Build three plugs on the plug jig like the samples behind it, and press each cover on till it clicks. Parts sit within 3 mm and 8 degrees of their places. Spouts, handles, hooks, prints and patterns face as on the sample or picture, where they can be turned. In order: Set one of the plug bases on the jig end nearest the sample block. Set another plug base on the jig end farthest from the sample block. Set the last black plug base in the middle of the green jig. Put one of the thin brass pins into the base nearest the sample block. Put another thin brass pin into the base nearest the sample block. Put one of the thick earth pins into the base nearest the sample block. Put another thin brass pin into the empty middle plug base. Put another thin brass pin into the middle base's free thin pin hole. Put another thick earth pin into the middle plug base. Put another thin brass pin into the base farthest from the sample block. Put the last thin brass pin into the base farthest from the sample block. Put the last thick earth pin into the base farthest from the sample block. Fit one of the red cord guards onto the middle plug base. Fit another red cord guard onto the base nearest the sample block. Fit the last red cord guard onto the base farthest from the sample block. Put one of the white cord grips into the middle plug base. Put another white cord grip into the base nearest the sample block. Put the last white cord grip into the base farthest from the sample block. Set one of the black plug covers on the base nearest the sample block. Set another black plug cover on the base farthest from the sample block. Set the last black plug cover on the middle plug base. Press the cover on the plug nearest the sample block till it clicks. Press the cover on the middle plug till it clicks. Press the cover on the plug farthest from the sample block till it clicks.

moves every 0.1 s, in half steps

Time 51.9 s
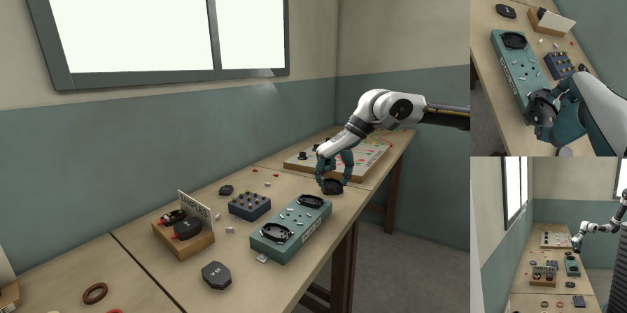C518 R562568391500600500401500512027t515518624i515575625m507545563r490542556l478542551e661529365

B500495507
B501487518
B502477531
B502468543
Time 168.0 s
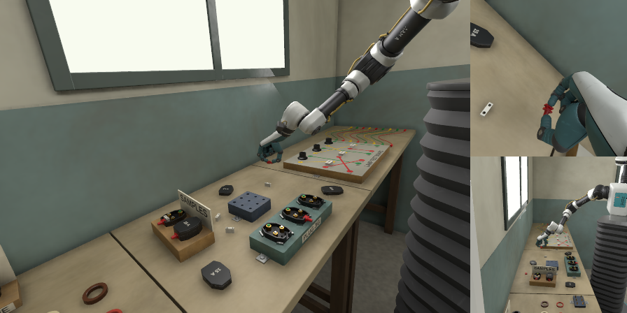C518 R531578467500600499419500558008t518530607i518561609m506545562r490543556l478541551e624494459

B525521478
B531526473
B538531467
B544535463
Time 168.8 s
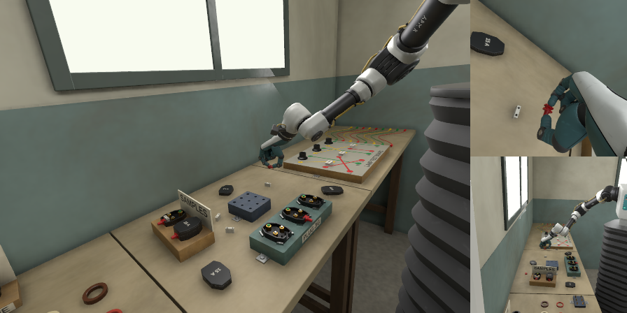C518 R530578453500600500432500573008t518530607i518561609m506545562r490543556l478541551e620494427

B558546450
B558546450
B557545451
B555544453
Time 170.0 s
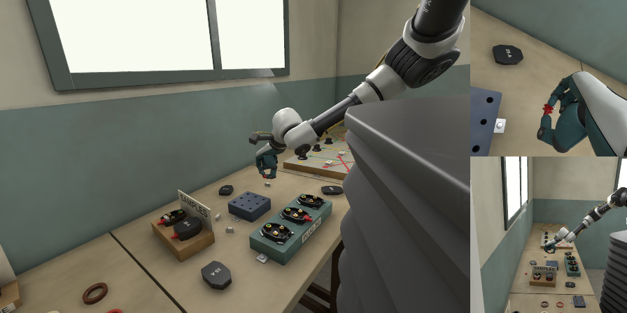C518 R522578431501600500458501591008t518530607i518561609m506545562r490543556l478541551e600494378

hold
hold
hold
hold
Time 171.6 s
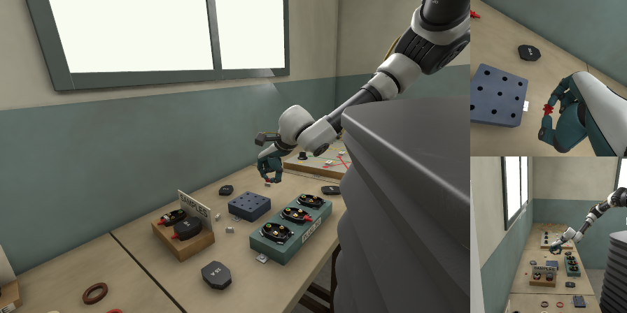C518 R523575413500600500451500587008t516530607i518562609m506545562r490543556l478541551e605488378

R499496388500484500500
R499498388499484499500
R499498388499484499500
R499500388500482500500
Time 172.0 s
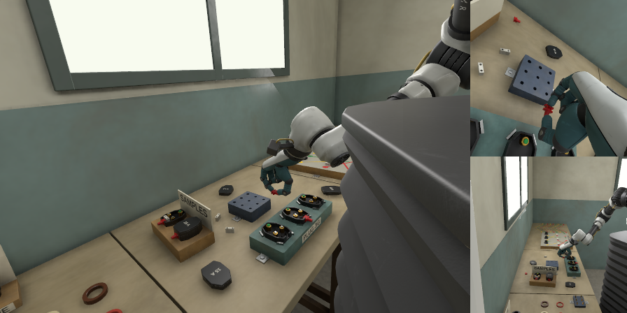C518 R524574391500600500441500581008t516530607i518562609m506545562r490543556l478541551e614498363

R499504388500482500500
R499506391500484500500
R499508394497486500500
R499512400497486500500
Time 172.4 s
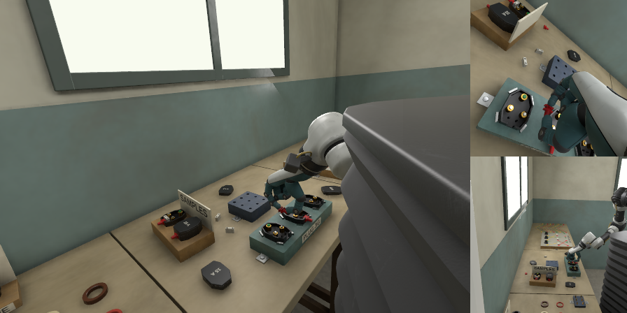C518 R524575369500600501433500574008t516530607i518562609m506545562r490543556l478541551e617512332

R499518422500488500500
R498520452500492500500
R499516479
hold
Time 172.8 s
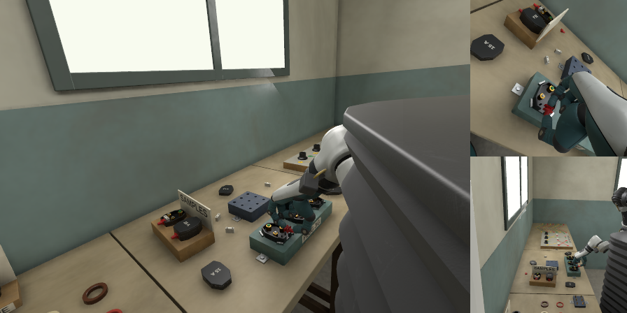C518 R524579358500600500428500570008t516530607i518562609m506545562r490543556l478541551e616516314

hold
hold
Rt501504497
R497498497500502500500
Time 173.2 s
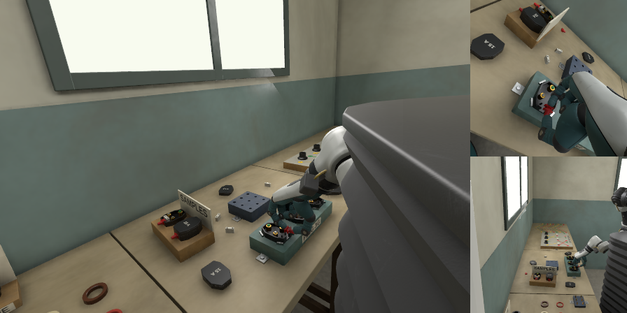C518 R525579358500600500428500570008t517530607i518562609m506545562r490543556l478541551e616516314

R496502496500504500500
R497506497500506500500
R496510499
R497508500
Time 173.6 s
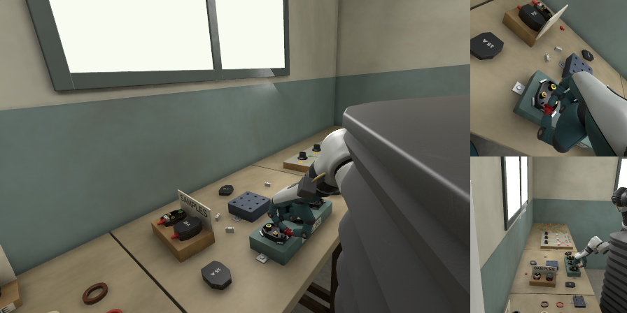C518 R524581357500600500431500572008t517530607i518561609m506545562r490543556l478541551e615516312

R497506500
R499504499
hold
hold
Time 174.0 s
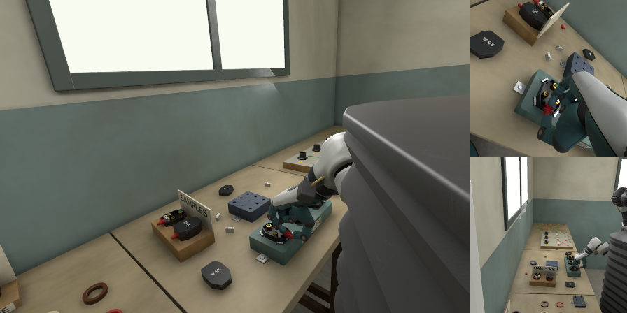C518 R524582358500600500431500572008t517530607i518561609m506545562r490543556l478541551e614517312

hold
hold
R499500499t500502499i501497499
Rt500499500i500499500
Rt500498500i500502500
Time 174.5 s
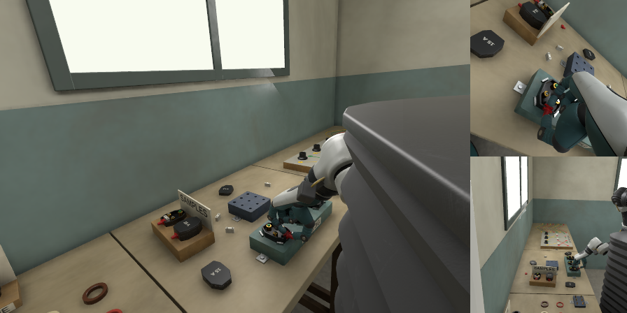C518 R524582358500600500431500572008t517530607i518561609m506545562r490543556l478541551e614517312

R497494500t500495500i499505500
R490480504t500494500i499509499m500499503r500499502l500500502
R479468515500498500500m500499506r500496504l500499504
R454470536500494500500i500503499r500499505l500499503
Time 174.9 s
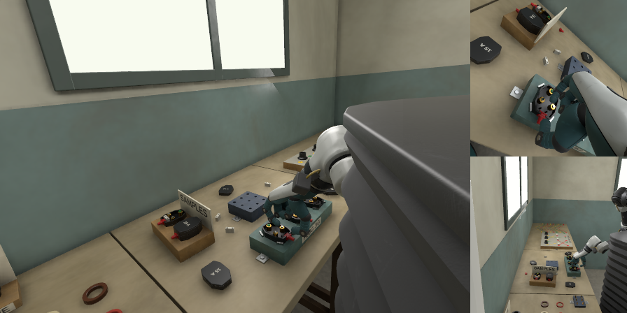C518 R522579360500600500430500571018t517524607i517570608m506544567r490541559l478541554e614517314

R432480556500490500500m500500506r500499503l501498505
R416490569500488500500t500501499m500500506r500501504l501500503
R413496571501488499500m500499505l501500502
R413500571501488499500r500500503l500500502
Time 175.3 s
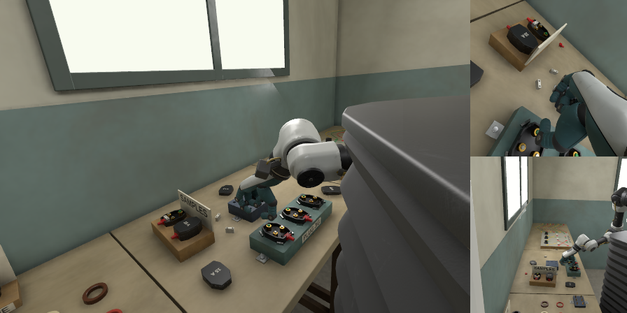C518 R506577374500600500424500565017t517524606i517570607m506543574r490541563l479540558e603522333

R415502570500490500500m500500501
R415504570500490500500
R415508570501488501500r500499501
R413508571501488501500
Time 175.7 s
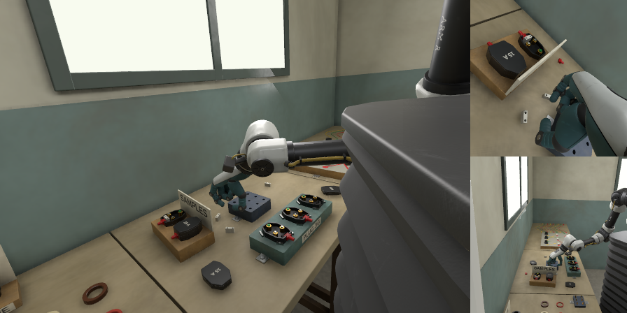C518 R488579388500600500419500559017t517525606i517570607m506544574r490540565l478539559e586526345

R415510573500488500500r500499501
R415510570500488500500r500500501
R416510569501488501500
R416512569501490501500
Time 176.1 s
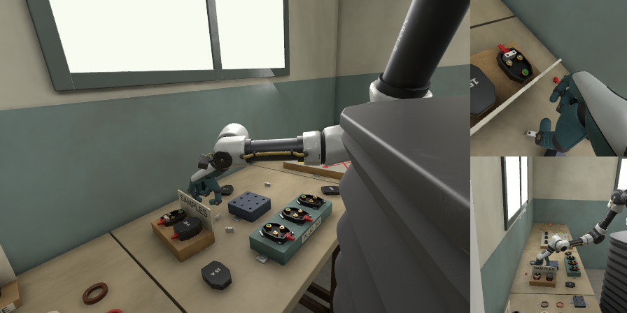C518 R471582403500600499415500552017t517525606i517570607m506544574r490540566l478540559e565526352

R419514569503490500500
R422516563503490500500
R427516560501490501500
R442518549501492501500
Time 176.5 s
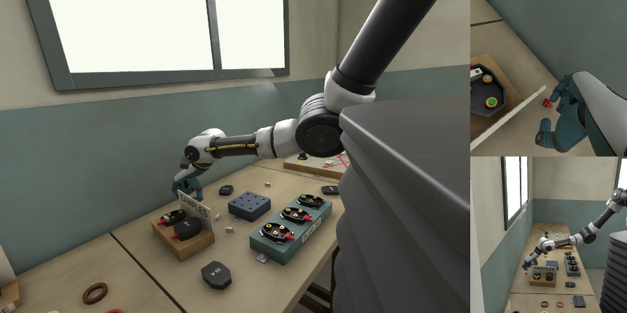C518 R456586416500600499411500546017t517525606i517570607m506544574r490540566l478540559e541521356

R457518536501494501500
R479512515
R494502503
R503498497501500499500
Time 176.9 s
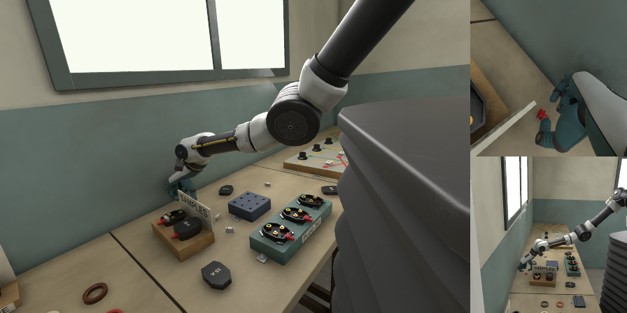C518 R451588420500600500410500544017t517525606i517570607m506544574r490540566l478540559e529515358

hold
hold
R500504497500502500500t500501500i500499500
R500512497t500507499i501494498m500500498r500500498l501500499
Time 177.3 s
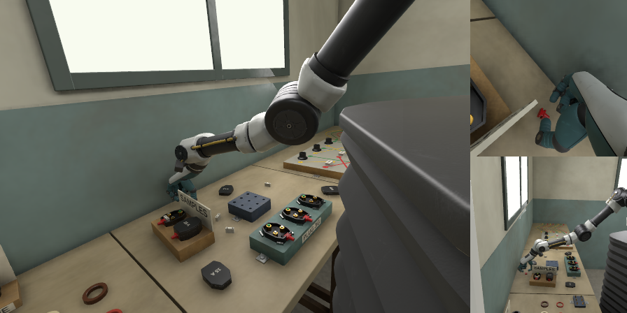C518 R451590420500600500411501545016t517525606i517569607m506544574r490540566l478540559e528514358

R500516497501502501500t500503499i500497499m500500499r500500499l501500500
R501514499501502501500t500508498i501492498m500500498r500500498l501500499
R501512499t500497501i500502501m500500501r500500501l500499501
R500506497m500500502
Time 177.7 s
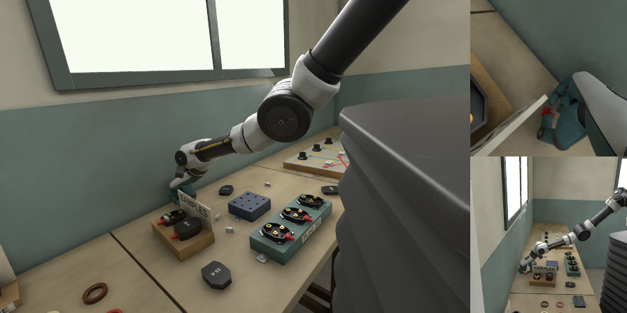C518 R451593420500600500411500546010t517529605i518565607m506544573r490540565l479539559e525513358

R501500496i499504502l500500501
hold
R503496497
hold
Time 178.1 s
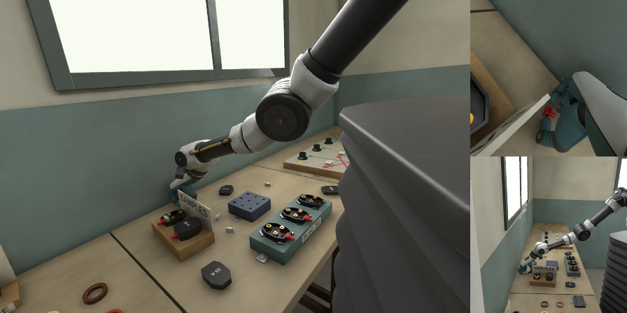C518 R451594420500600500411500546014t517526606i517568608m506544574r490540566l479539559e524512358

hold
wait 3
R504494496
R506494494
hold
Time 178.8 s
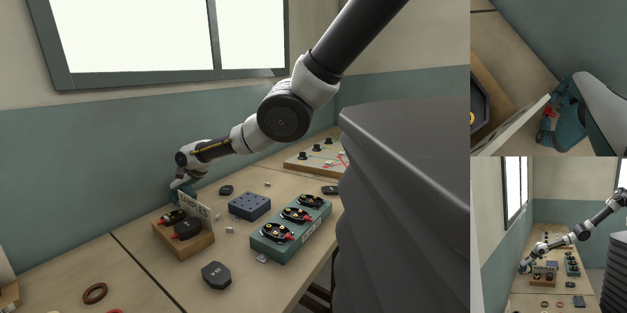C518 R451594420500600500411500546014t517526606i517568608m506544574r490540566l479539559e525513358

hold
hold
Rt500505500i501495500
hold
Ri501495500
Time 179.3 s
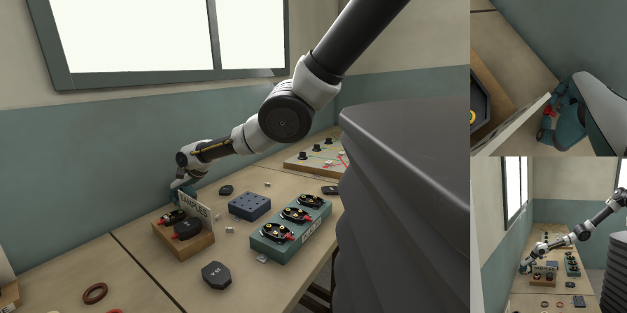C518 R451594420500600500411500546009t517530606i518564608m506544574r490540566l479539559e525513358

Rt500502500i500495500
Ri500495500
Rt500502500i500495500
Rt500501500i500499499
